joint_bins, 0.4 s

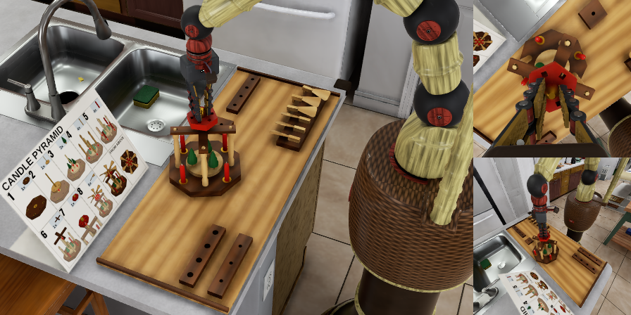R joints -2 18 29 84 0 49 46, 637 26 249, 0 0 -100, -69 -72 0, 20. Torso joints 424. Base. Camera 94 1247 1385, 24 -67 -70, -94 -34 0

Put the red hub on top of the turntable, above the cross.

128 131 130 128 128 123 128 0 128 128 128 128
